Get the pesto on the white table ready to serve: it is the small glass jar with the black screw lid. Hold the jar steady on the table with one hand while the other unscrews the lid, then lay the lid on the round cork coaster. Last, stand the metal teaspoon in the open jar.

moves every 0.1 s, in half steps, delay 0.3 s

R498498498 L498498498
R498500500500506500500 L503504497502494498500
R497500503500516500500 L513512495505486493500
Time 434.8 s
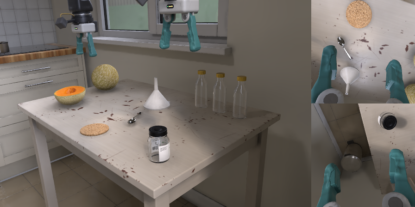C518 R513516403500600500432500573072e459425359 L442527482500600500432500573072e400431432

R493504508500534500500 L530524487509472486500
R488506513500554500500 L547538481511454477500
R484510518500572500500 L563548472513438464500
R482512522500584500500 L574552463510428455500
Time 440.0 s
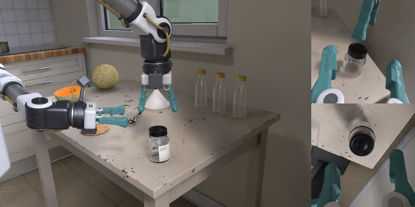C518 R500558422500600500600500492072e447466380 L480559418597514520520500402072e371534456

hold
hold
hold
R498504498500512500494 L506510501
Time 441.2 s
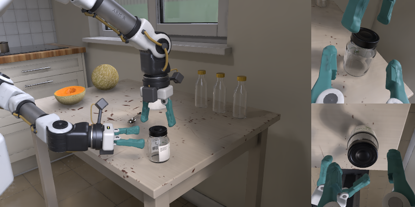C518 R500567423500600500584500446066e445474383 L492577421597514520521500402072e379545452

R500520498500500500500 L536508506e539486493
R498514498 L526502505
R498510498 L515500503
hold
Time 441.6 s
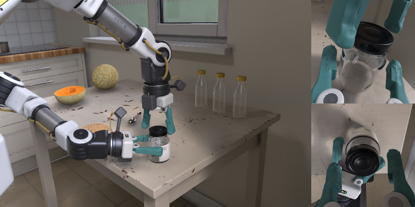C518 R500572423500600500583500444066e446476385 L502581423597514520520500402072e388545449

hold
L500498498
hold
R500498498500500500460 L500498498500500500460
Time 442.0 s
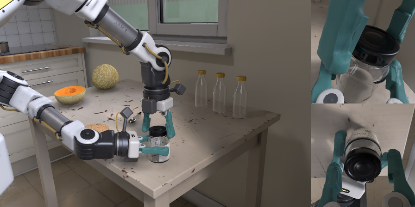C518 R499573423500600500583500444066e446477385 L504582424597514520520499402072e390545448

R500498498500500500460 L498500498500500500460
R500498498500500500460 L498498498500500500460
R498498498500500500460
R498498500500500500490 L500498500502500500460
R498500500500500500490 L500498500502500500490
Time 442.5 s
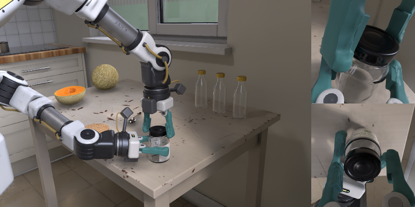C518 R500573423500600500583500444050e446477385 L504582424597514520521499402064e390545448

R498500498500498500490 L500498498500500500490
R500500498500486500500 L500498498500500500490
R500500498500468500500 L500500498
R500500500500446500500 Le505492503
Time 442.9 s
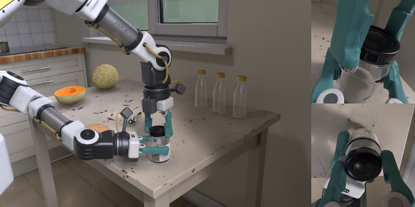C518 R500573423500600500583500444049e446477385 L504582424597514520520500402062e390545448

R500500500500426500500
R500500498500408500500
R500500498500396500500
R500500498500394500500
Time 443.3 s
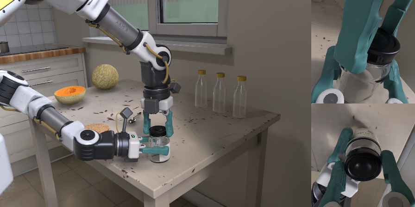C518 R500573423500600499597500475049e448476384 L504582424597514521522499402062e391544448

R500500498500392500500
R500500498500394502500
R500500498500392502500
R500500498500392500500
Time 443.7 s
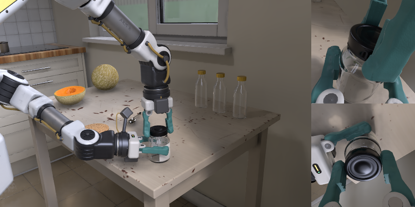C518 R500573423501600500587499549049e452474381 L504582424597514520521499402062e391544449

R500500498500394500500
R500500498498394500500
R500500498498394500500
R500500498498394500500
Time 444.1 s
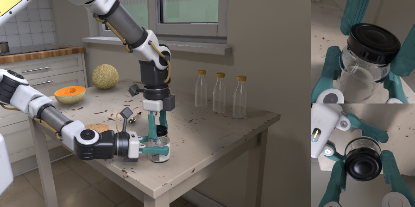C518 R500573423501600500537500593049e455473378 L504582424597514520521499402062e391544449

R500500498498392500500
R500500498498392500500
R500500498498392500500
R500500498498394500500
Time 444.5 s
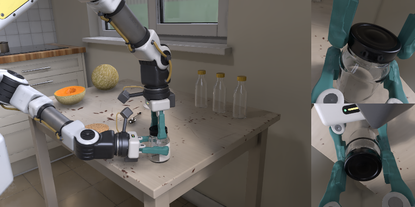C518 R500573423501600500461500592049e460473375 L504582424597514520521499402062e391544449

R500500498498394498500
R500500498500392498500
R500500498500394500500
R500500498500394500500
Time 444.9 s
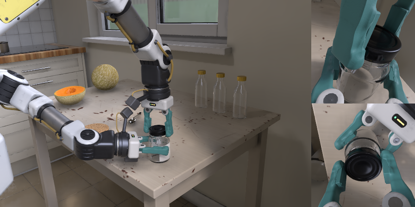C518 R500573423500600500404500529049e465473371 L504582424597514520521499402062e391544449

R500500498500392498500
R500500498500392498500
R500500498500394500500
R500500498500394500500
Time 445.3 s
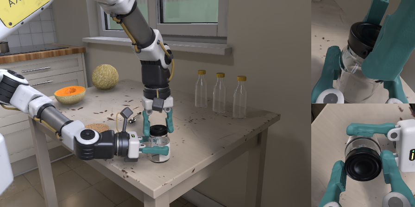C518 R500573423500600500412500453049e469474367 L504582424597514520520499402062e391544449

R500500498500394500500
R500500498500402500500
R498500498500416500500
R498496498500434500500
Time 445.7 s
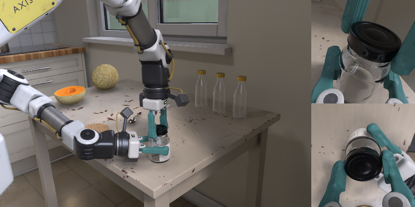C518 R500573423500600500461500408049e472475365 L504582424597514520520499402062e391544449

R498492498500454500500
R500488498500474500500
R500488498500488500500
hold
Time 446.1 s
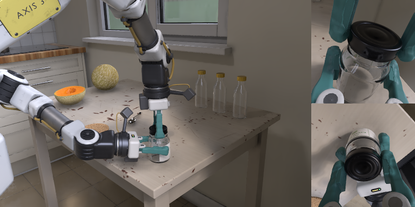C518 R500572423501600500515500401049e475476362 L504582424597514520520500402062e391544449

R498496500
hold
hold
L500500498500500500510
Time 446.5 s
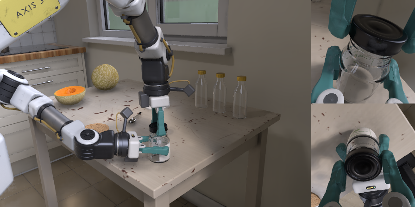C518 R500571423501600500524500403049e475476361 L504582424597514520520500402062e391544449

hold
hold
hold
hold
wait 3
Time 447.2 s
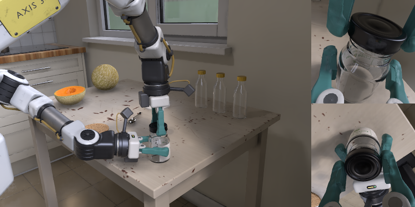C518 R500571423500600500524500403049e475476361 L504582424597514520520499402072e391544449

hold
R498494500 L498498498
R493488504502504500500 L496498499
R481478515502514502500 L485496497
R467472528505526503500 L474492493
R449476546507542505500 L456486487
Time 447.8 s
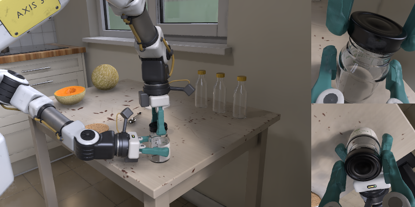C518 R499570423501600500523500403049e475475361 L504582423597514520520500402072e390544449

R432484562509556504500 L442480480e467488520
R418492575511568506500 L433470466
R412498583512574508500 L431464450
R408506584513578512500 L439462438
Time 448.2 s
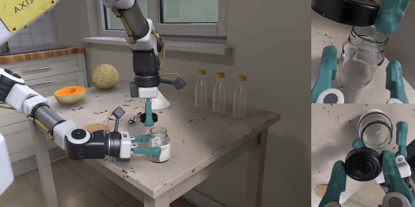C518 R490565433499600505494505400049e470473365 L495580421597514520520500402072e385543452

R408512584513576512500 L450464433
R412520583513574513500 L468474448
R412528583512572516500 L480484465
R415536578512568516500 L492492483
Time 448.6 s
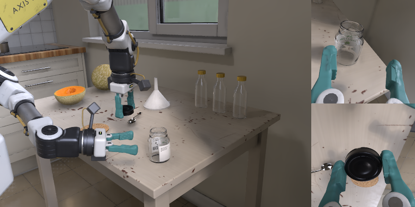C518 R473566448497599513449510415049e463474373 L484573411597514520520500402072e381541454

R418544574511566514500
R427552559509560514500
R442556542509550512500
R458556522508538510500
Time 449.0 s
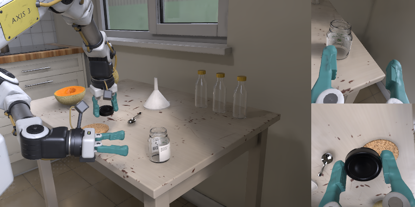C518 R455573465496597522413507452049e453481384 L480570405597514520520500402072e381543453

R475550508506524507500
R490538500503512503500
R496526499
R500514498500502500500
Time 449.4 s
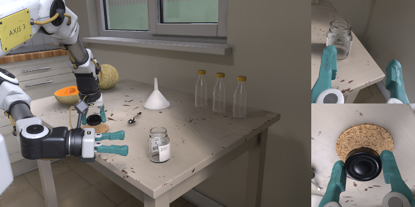C518 R444586474496596529401500485049e443493393 L480570405597514520520499402072e381543453

R499508496
hold
hold
hold
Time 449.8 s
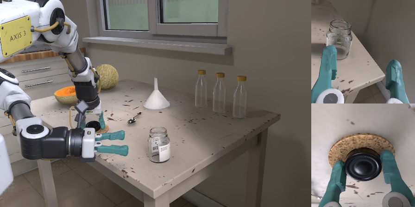C518 R443589474496596529401500487049e443496394 L480570405597514520520499402072e381543453

R502502498500500500513
hold
hold
hold
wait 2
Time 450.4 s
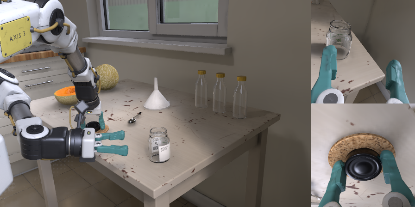C518 R443590474496596529401500487049e443496394 L480570405597514520520499402072e381543453

R502496498
R502488498
R505474493500498500500
R508458482500494498500
R521444465497490497500
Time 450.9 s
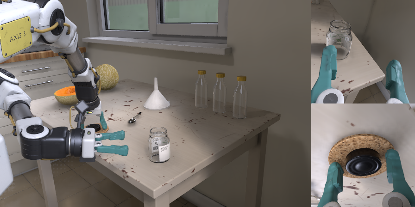C518 R443589474496596529401500487062e443495393 L480570405597514520520499402072e381543453

R535434445494484493500
R549432426492476492500
R558434409492472490500
R564438402489470488500
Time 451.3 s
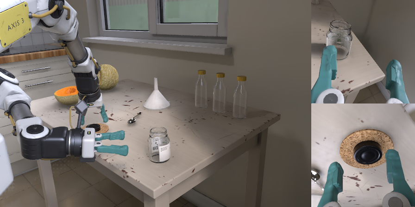C518 R447579467497596527402502480062e446484389 L480570405597514520520499402072e381543453

R567440397489466488500
R570444392489466488500
R570450392487466487500
R570454392487466487500
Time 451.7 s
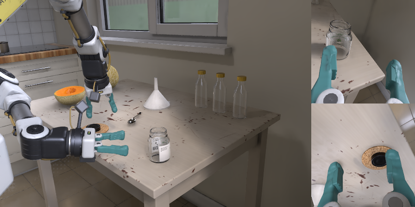C518 R458567451499598522408508463062e451471379 L480570405597514520520499402072e381543453

R572456392487466487500
R572460392489466486500 L499498504501498504500
R572464390489464486500 L498500517502494510500
R573468387487464487500 L498502539506486519500
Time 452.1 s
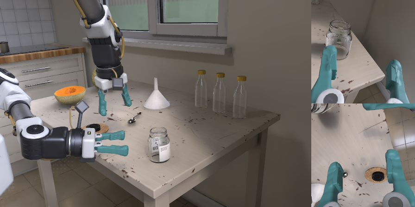C518 R473557429504599515420512441062e454459363 L480570405597514520520499402072e381543453

R573472387487466487500 L498504566507476533500
R575478387486466485500 L498506591508466545500
R575482387488464484500 L496506610505458552500
R575486385487464487500 L494506622501452553500
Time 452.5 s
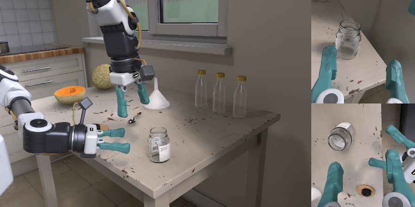C518 R490549404512599509442514420062e451450346 L480571414592526530529506405072e381540454

R575490385487464487500 L494506628497448552500
R575496387488464484500 L492506631492444545500
R575502387488464484500 L491506633484440538500
R575506387488464484500 L492504631478440529500
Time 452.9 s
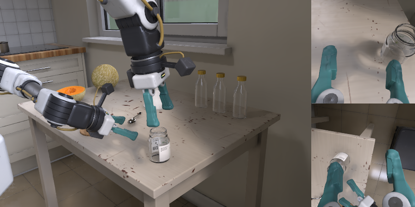C518 R506547380520598505466512407062e448447337 L480573438562555556553523418072e385534456

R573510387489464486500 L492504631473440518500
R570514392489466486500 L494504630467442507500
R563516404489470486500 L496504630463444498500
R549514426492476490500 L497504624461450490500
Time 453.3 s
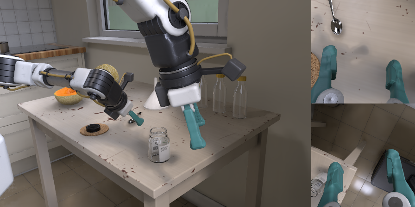C518 R521548357529596504492507401062e451448331 L478574466522574564577527442072e391532454

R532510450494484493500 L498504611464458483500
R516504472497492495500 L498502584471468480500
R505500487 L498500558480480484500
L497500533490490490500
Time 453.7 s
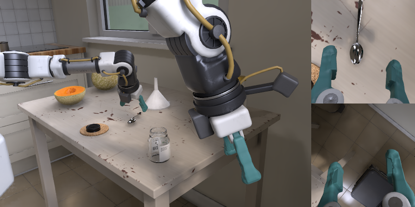C518 R532552342534594504510501400062e457451325 L478576491506589545594510468072e398529452

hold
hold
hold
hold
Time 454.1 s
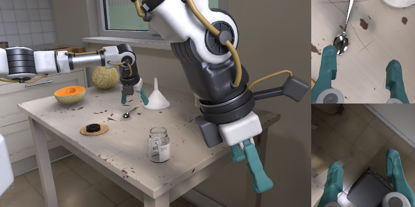C518 R533552340536593504511500401062e458451324 L478576500509593537597500477072e401527451

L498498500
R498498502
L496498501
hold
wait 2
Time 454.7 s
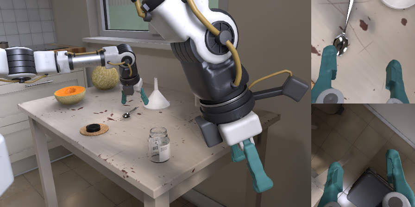C518 R533552341536593504511500401062e458451324 L478576500509592537597500477072e401527451

L497504507502502500460
L496512517504504499460
L488524538506506499460
L481530553510506498500
L477532562514504497500
